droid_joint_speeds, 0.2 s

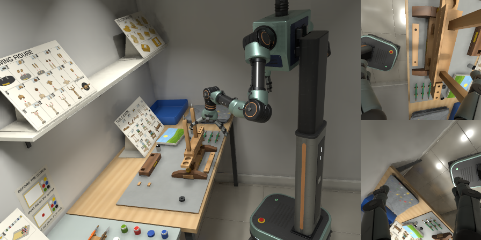R joints -29 46 132 28 -80 -132, 343 -347 237, 28 -6 -96, -91 31 -28, 126, tips 0 -76 145, 12 74 147, -12 74 147. L joints -25 34 127 22 -90 -138, 328 347 206, 16 10 -98, 91 38 19, 126, tips 0 101 127, 12 -102 129, -12 -102 129. Torso joints 931. Base. Camera -579 1493 992, 63 -65 -42, -76 -63 -15

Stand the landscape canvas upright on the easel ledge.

[0.00, 0.01, 0.00, 0.01, 0.01, 0.01, 0.00, 0.000, 0.000, 0.000, 0.000, 0.000, 0.000, 0.000, 0.000, 0.000, -0.02, -0.15, 0.04, -0.03, -0.04, 0.06, 0.00, 0.000, -0.023, 0.017, 0.000, 0.040, 0.023, 0.000, 0.039, 0.023, 0.000, 0.000, 0.000, 0.00]
